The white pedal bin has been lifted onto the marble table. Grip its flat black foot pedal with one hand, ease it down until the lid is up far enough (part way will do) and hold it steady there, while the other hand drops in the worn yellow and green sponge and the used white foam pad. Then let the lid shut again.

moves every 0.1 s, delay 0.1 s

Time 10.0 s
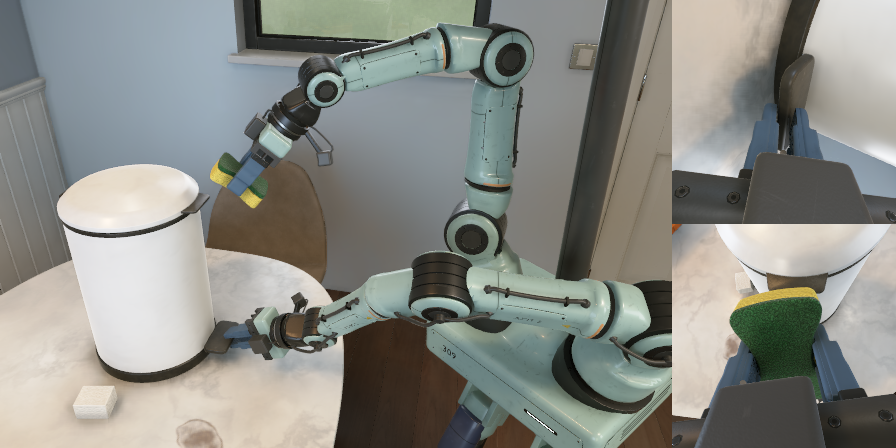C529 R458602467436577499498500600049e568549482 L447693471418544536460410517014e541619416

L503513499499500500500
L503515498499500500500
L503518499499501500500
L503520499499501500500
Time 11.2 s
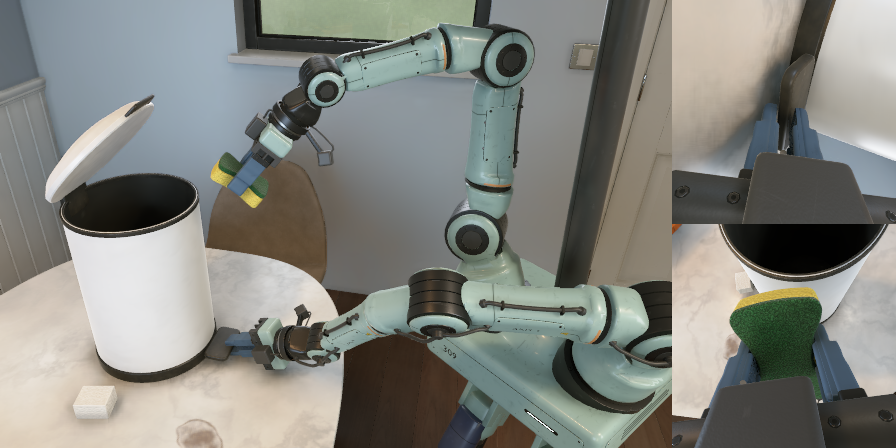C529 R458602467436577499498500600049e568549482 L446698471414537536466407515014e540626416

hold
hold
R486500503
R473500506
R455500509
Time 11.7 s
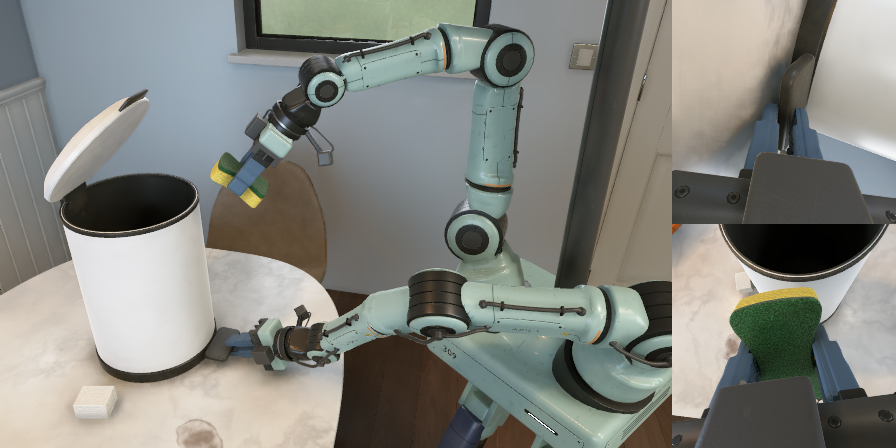C529 R456601468436577499498500600049e566549483 L446698471414537536467407515014e540626416

R443500512
R436500513
R434501514
R436504514
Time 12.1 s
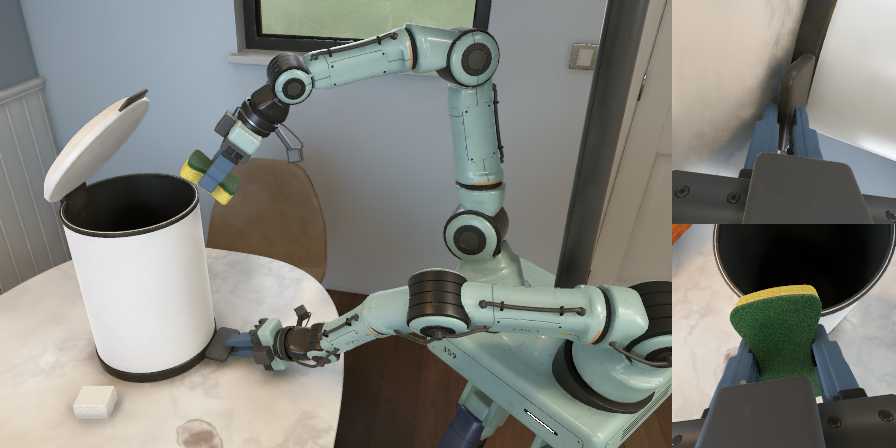C529 R440601471436577499498500600049e547552489 L446698471414537536467407515014e540626415

R439509513
R446518512
R454525509
R463529508
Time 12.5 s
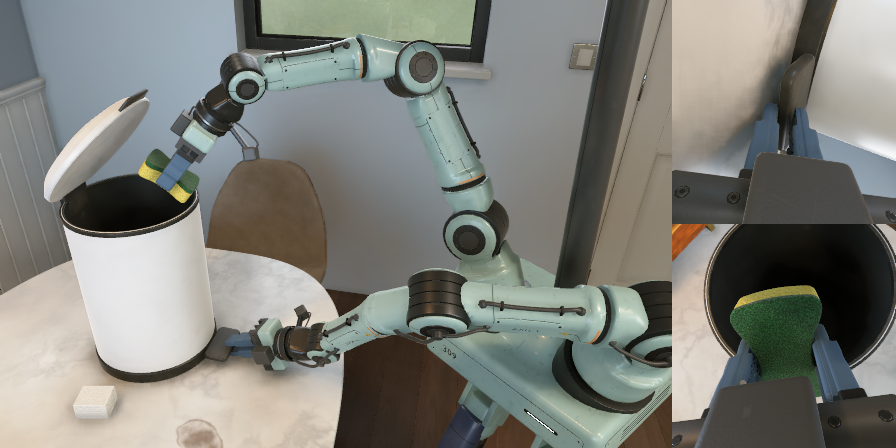C529 R422604475436577499498500600049e529562497 L446698471414537536467407515014e540626415

R471528506
R481521504500500501500
hold
hold
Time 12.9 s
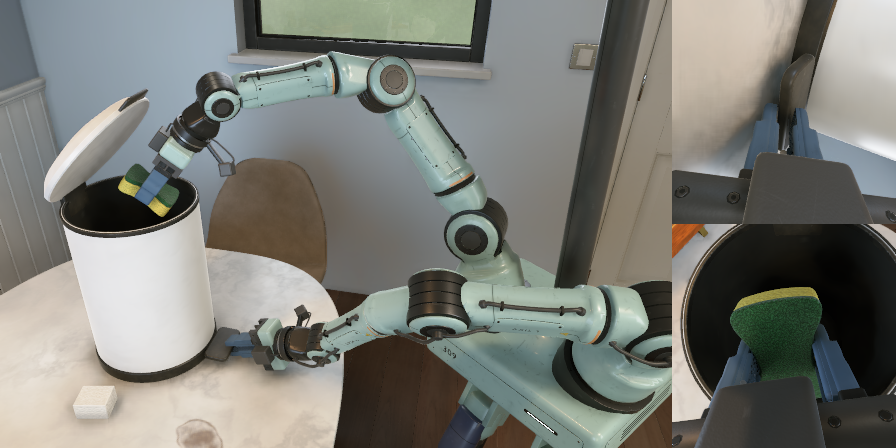C529 R413612476436577499498500600049e522567498 L446698471414537536467407515014e540626415

hold
hold
hold
hold
R499500500500500500531
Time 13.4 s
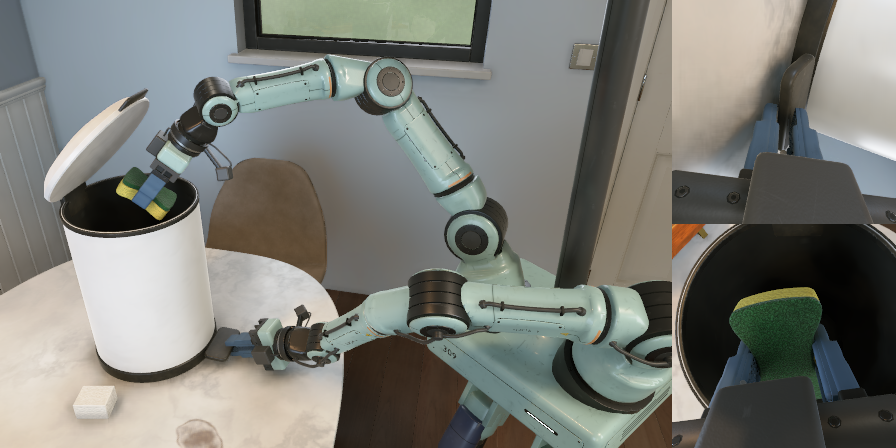C529 R413613476436577499498500600049e522567498 L446698471414537537467407515014e540626415

hold
hold
hold
R501498493
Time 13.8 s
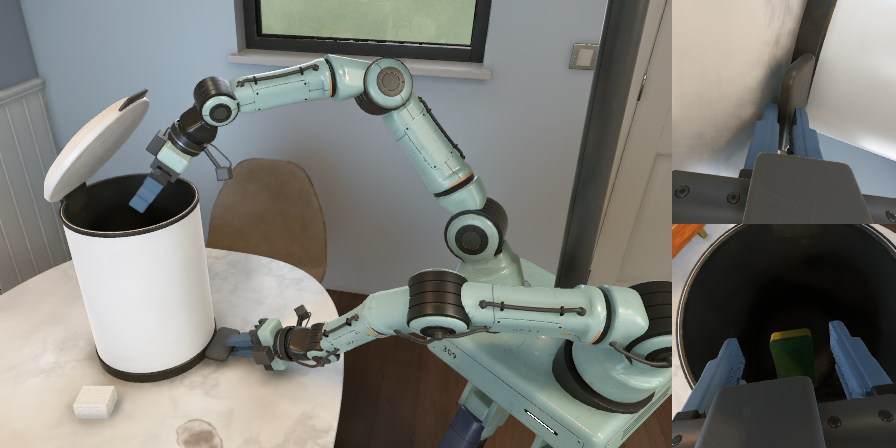C529 R413613476436577499498500600080e522567498 L446698471414537537467407515014e540626415

R505492480
R509487462
R513484446e497498487
R515486435501501500500
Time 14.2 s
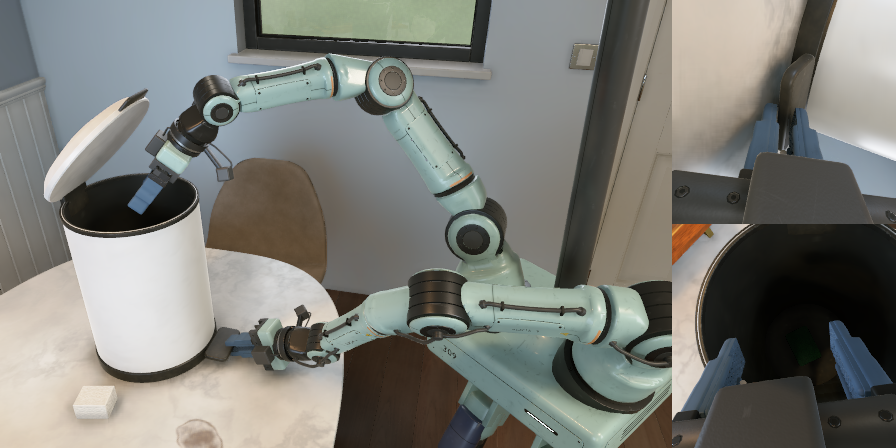C529 R415610468436577499498500600080e522566496 L446698471414537537467407515014e540626415

R517491430
R517500428502502500485
R515511429502502500500
R510528438502502500500
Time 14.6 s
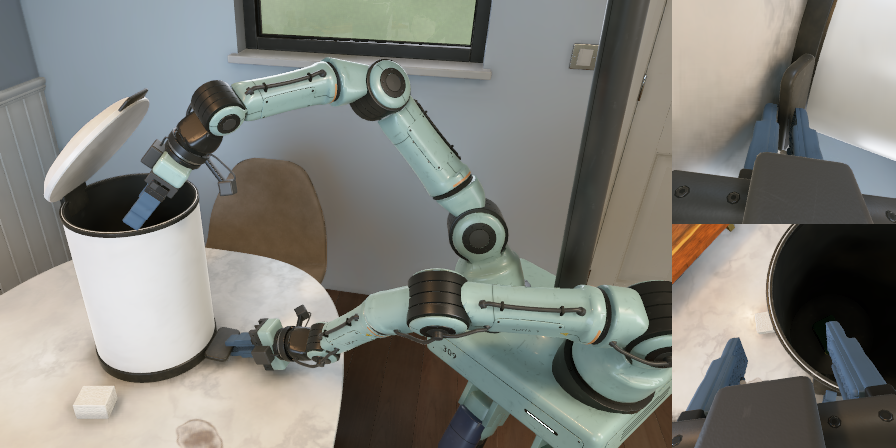C529 R420608447436577501500498600065e519567489 L446698471414537536467407515014e540626415

R503545450502502500500
R496560466502502500500e475522484
R492569478502502500500e474525488
R489573487502502500500
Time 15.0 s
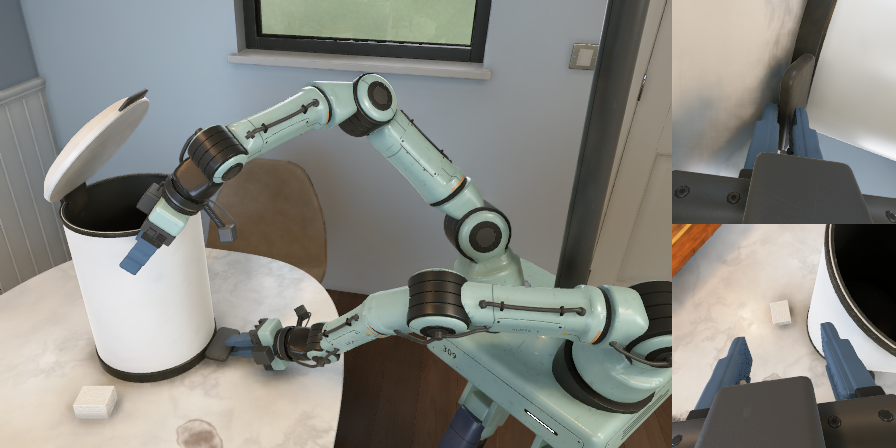C529 R420624433436576505503496600065e511573483 L446698471414537536467407515014e540626415

R488575491
R487576492502501500500
R487576492502502500500
R487576492
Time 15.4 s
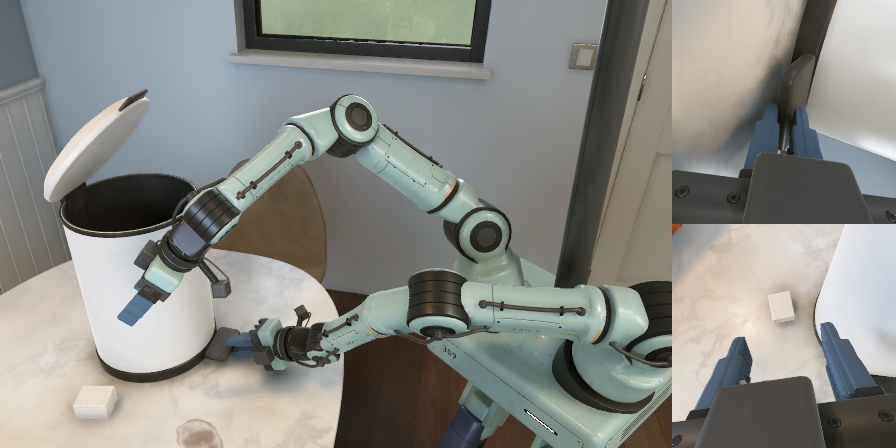C529 R417646431436576508504494600065e504582479 L446698471414537536467407515014e540626415

R486576493502502500500e474542484
R482575495
R477573497502502500500
R472566501
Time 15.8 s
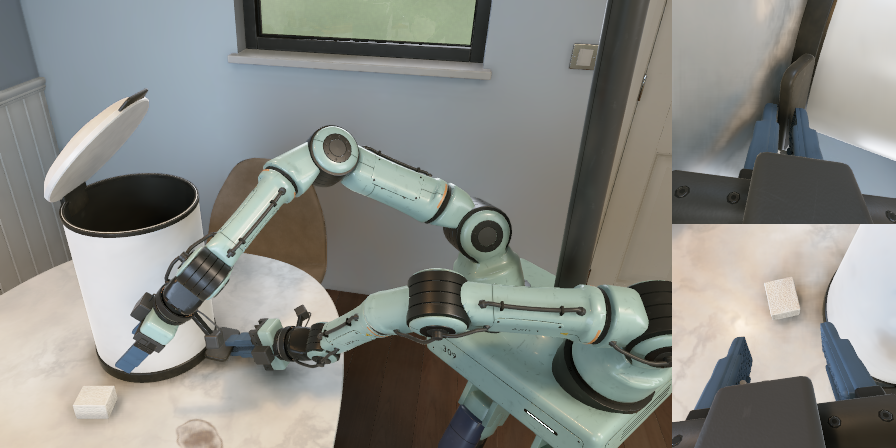C529 R412669429436576510506492599065e496596474 L446698471414537536467407515014e540626415

R472555502
R476540504501501501500
R484523503
hold
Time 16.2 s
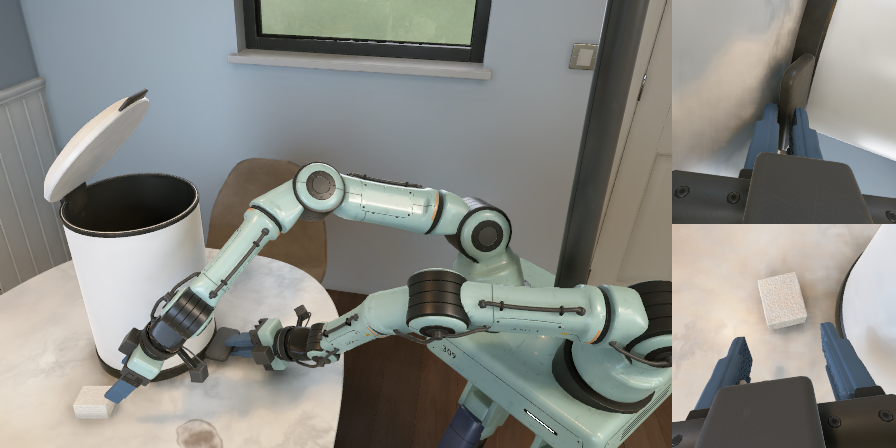C529 R404684430436576512508491599065e491608469 L446698471414537536467407515014e540626415

R497503500
hold
hold
R491508501
R483516503
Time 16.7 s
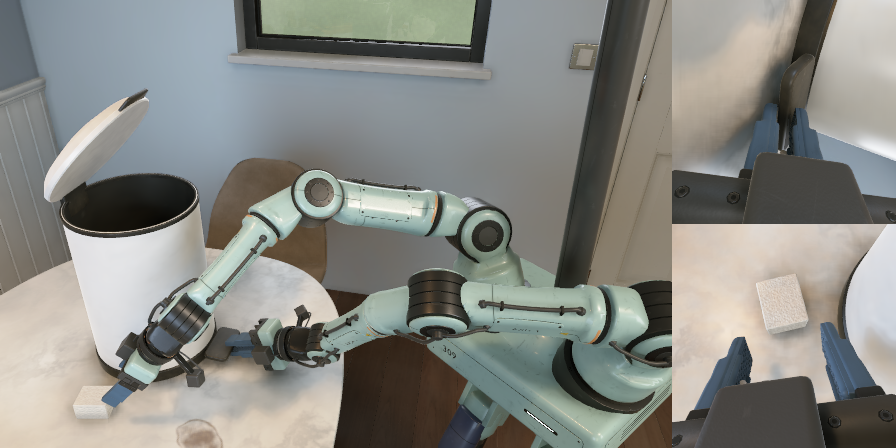C529 R403685430436576512508491599065e491610469 L446698471414537536467407515014e540626415

R473525504500499499500
R469529505
R471527505
R476523504
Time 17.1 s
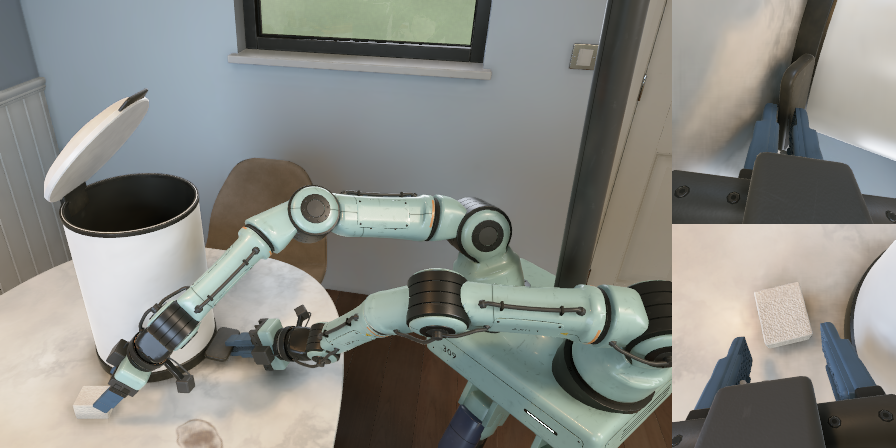C529 R396691431436576512507491599065e490622464 L446698471414537536467407515014e540626415

R481518503
R486515503
R491511502
hold
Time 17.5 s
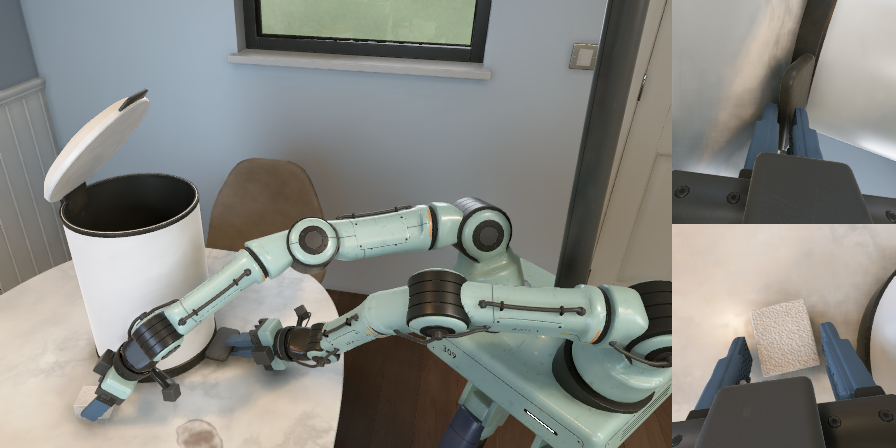C529 R390697432437576512507491599065e490632460 L446698471414537536467407515014e540626415

hold
R498501500500500501467
hold
hold
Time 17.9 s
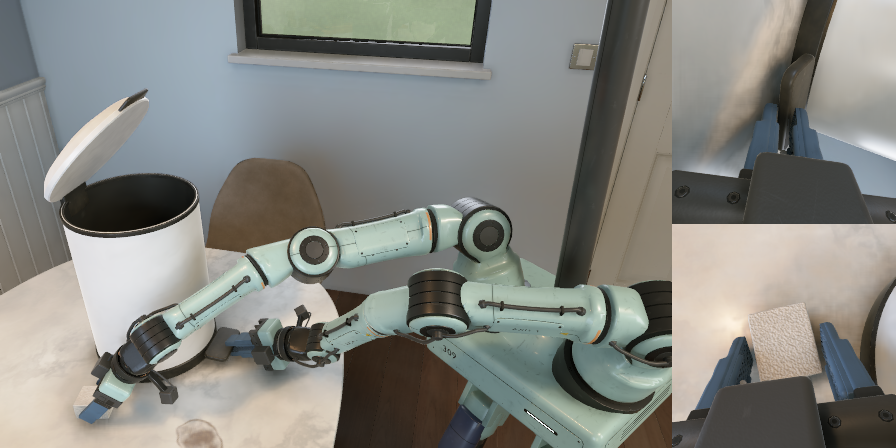C529 R389698432436576512507491599036e491633459 L446698471414537536467407515014e540626415

hold
hold
hold
R509489498
R520477496
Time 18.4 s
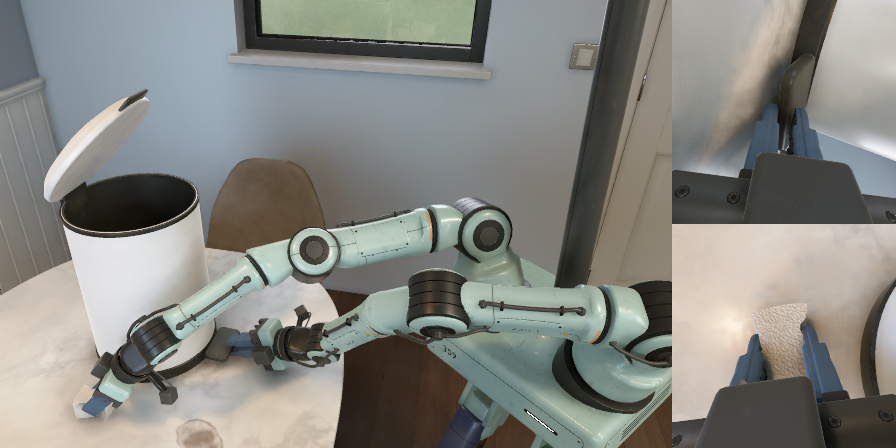C529 R390698432436576512507491599033e490632459 L446698471414537537467407515014e540626415

R532460494e499435530
R541449495e505427531
R545442496500502500500e511427529
R547437497499503501500e517428524
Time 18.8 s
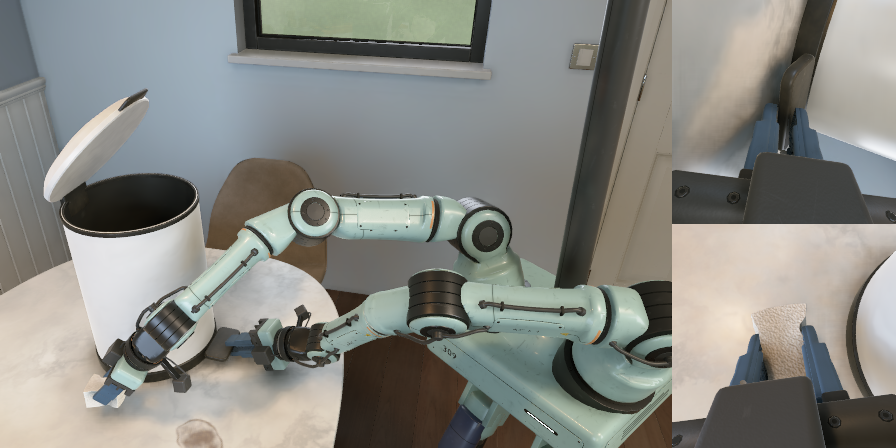C529 R400684430435575512507491599033e491612468 L446698471414537537467407515014e540626415

R546435498499504502500e522432520
R545434499499504502500e526437517
R543432500499504502500e528442516
R540430501499504502500
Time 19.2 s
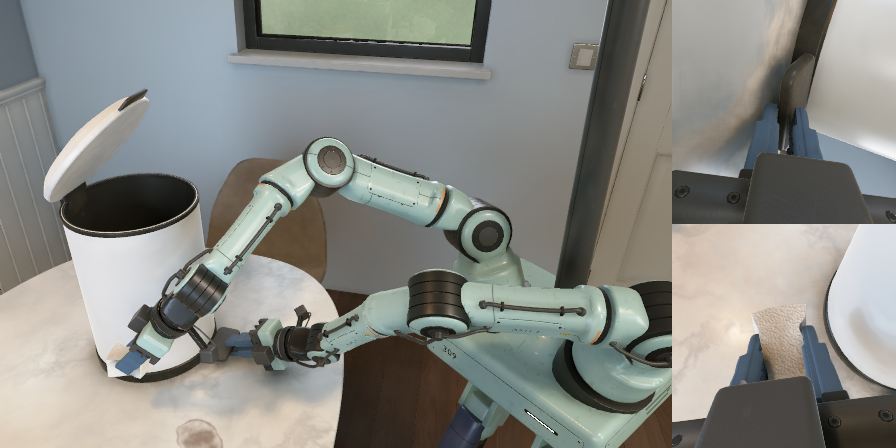C529 R414664430434574513511492599033e498592474 L446698471414537537467407515014e540626415

R537428503499504502500
R533427504499504502500
R530426507499505502500
R526425509498505503500
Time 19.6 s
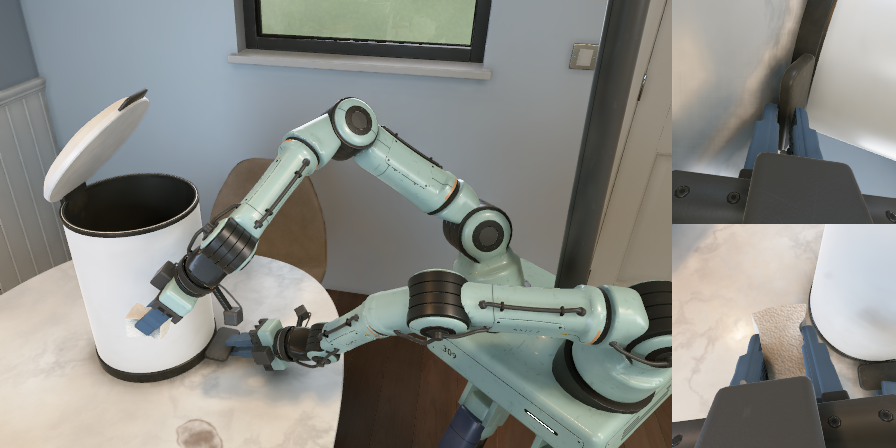C529 R425642431433572515516494599033e508577478 L446698471414537537467407515014e540626415

R522424511498505503500
R518424514499504503500
R509427522499504503500
R499432532499505503500
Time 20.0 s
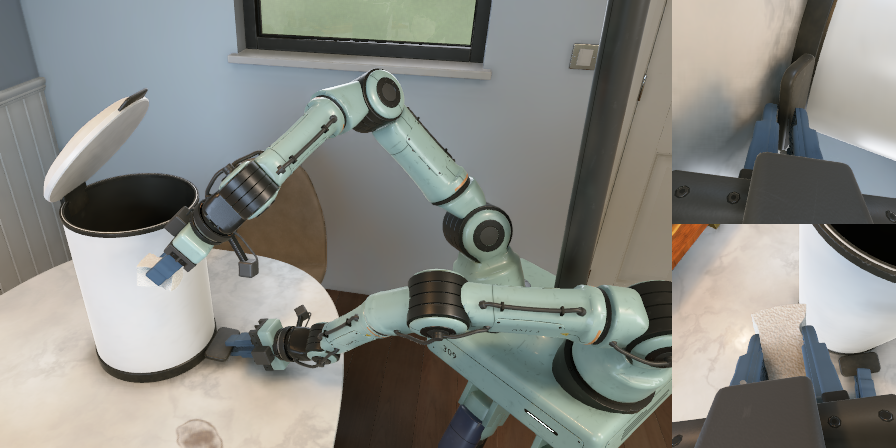C529 R431619435431570517520496598033e519566482 L446698471414537537467407515014e540626415

R483447545498505503500
R470464554498505503500
R459482560499505503500e499503515
R455494562499504503500e491508515
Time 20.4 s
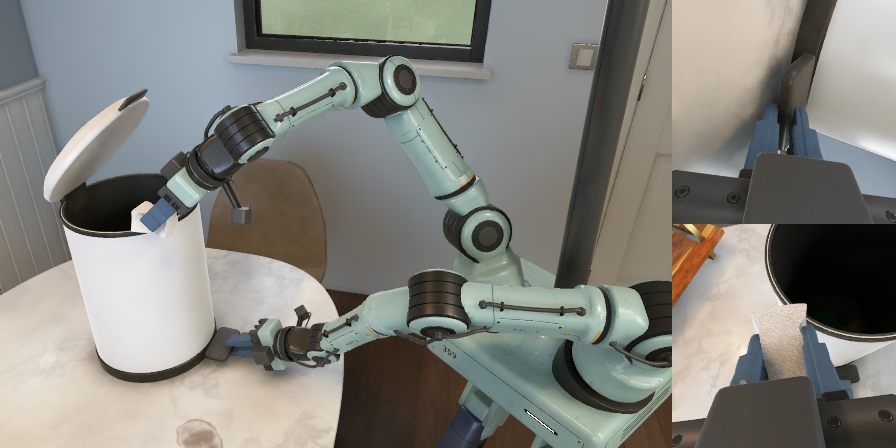C529 R425605449430568520526499597033e523563486 L446698471414537537467407515014e540626415

R456507558499503503500
R461517551499502502500
R468525541
R474529533
